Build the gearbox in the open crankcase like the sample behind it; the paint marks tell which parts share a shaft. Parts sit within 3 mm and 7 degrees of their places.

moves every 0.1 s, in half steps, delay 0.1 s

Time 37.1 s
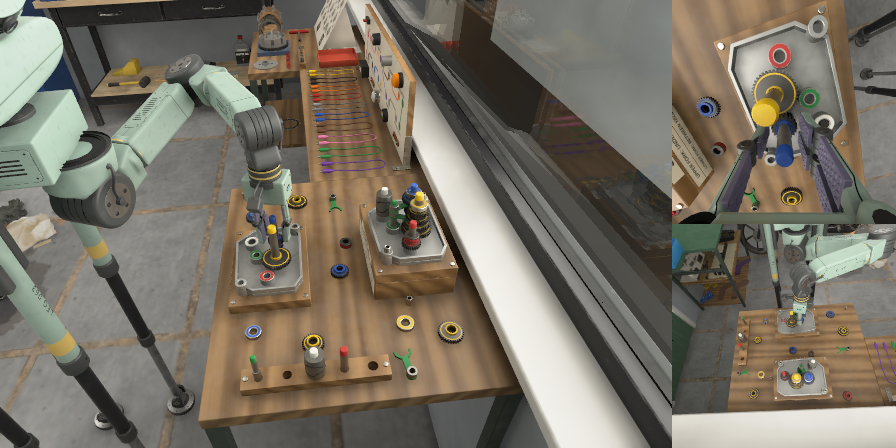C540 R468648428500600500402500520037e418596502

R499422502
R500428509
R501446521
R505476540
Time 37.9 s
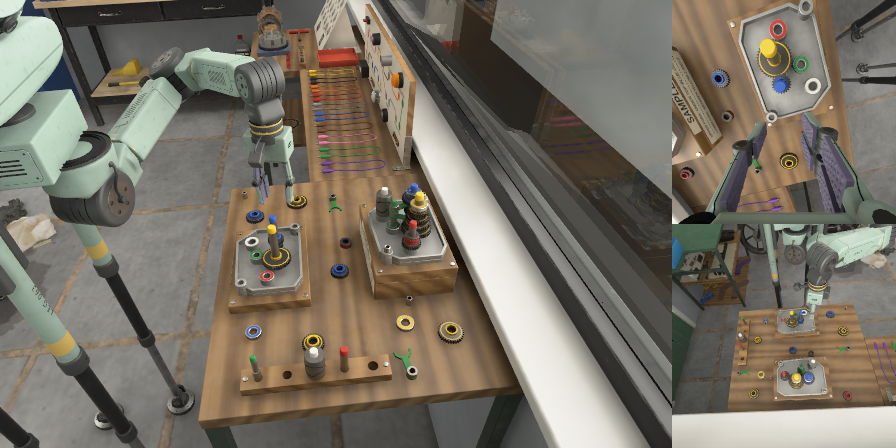C540 R470637446500600500402500520052e405595505

R507550588500500500509
R509552588
R510554587503500499507
R509554584
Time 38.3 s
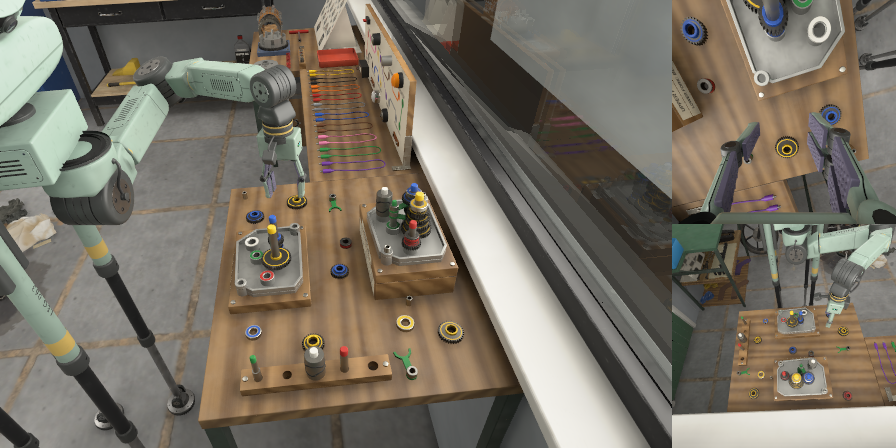C540 R472649465500600499402500520063e395603509

R507552579
R507548568
R505540554
R503532535
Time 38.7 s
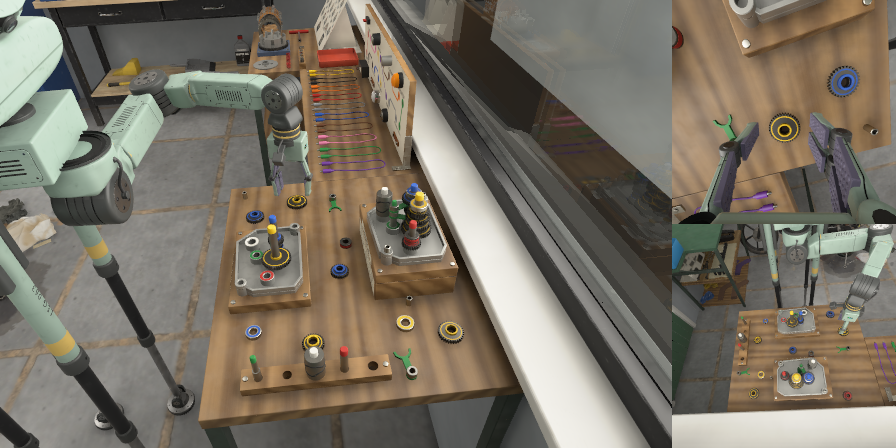C540 R474659480500600500402500520063e390610511

R502524519
R501514507
hold
hold
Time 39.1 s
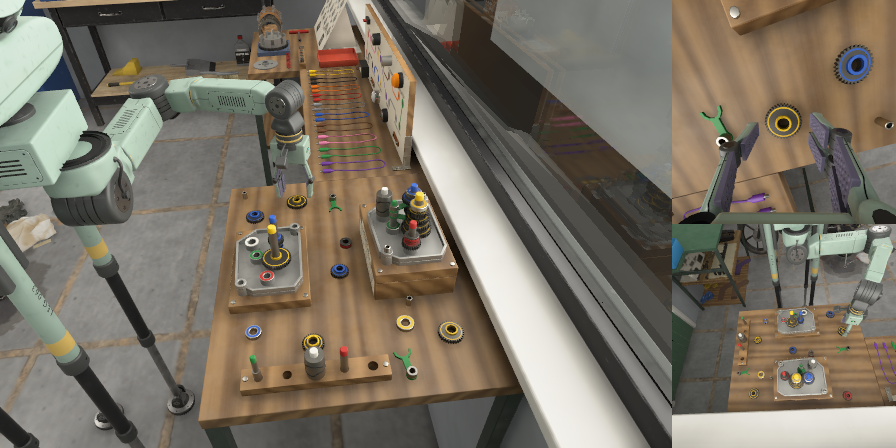C540 R474663482500600500402500520063e389611511

hold
hold
R502512501
R502524501
R500526500
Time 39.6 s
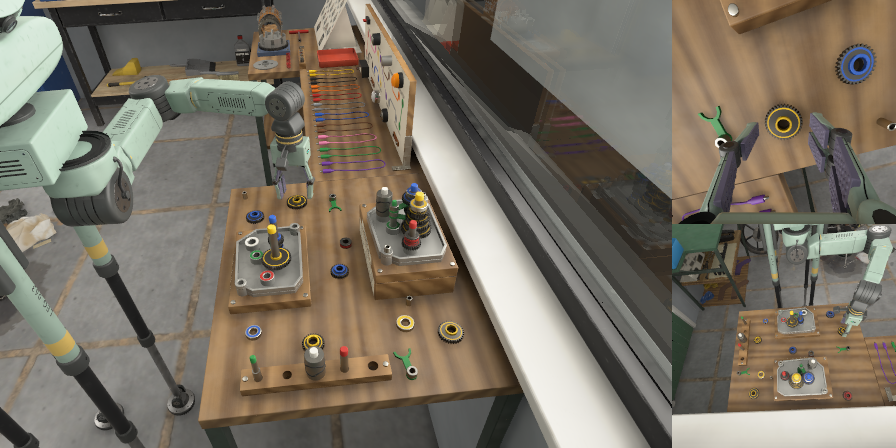C540 R474665482500600500402500520063e389612511

R501522498
R501516498
R500508500500500500479
R500504500
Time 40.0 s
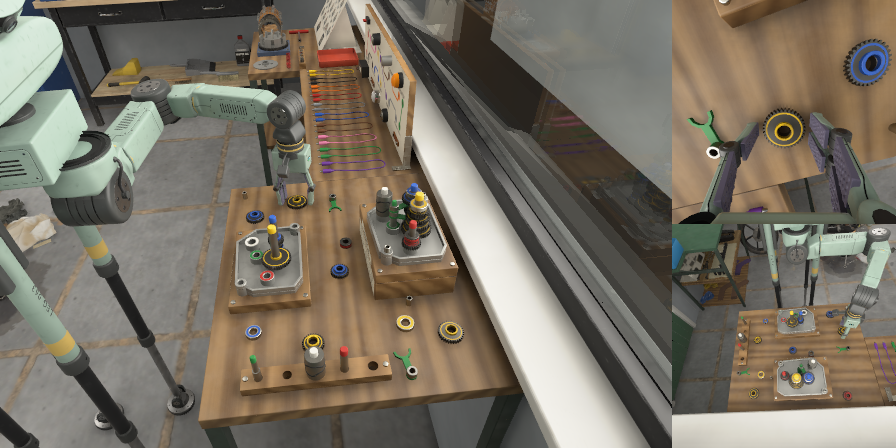C540 R474669482500600500402500520061e389614511

hold
R500502500
hold
hold
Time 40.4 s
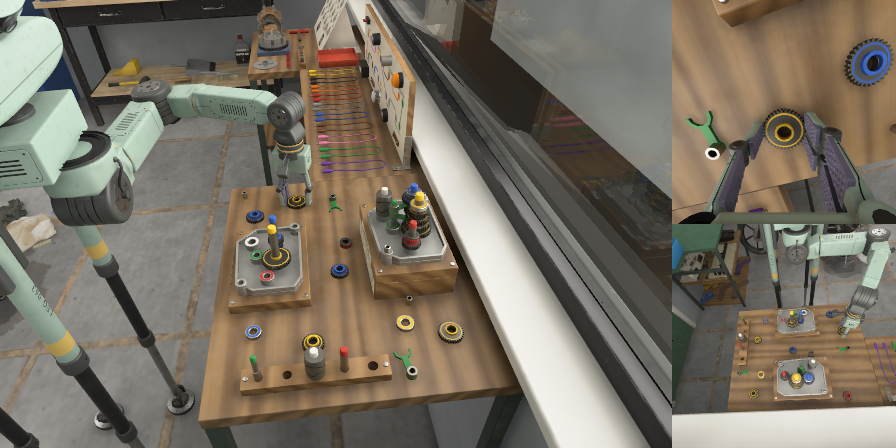C540 R474669482500600500402500520049e389614511

R500478500
R501452494500500500490
R500428478
R497418459
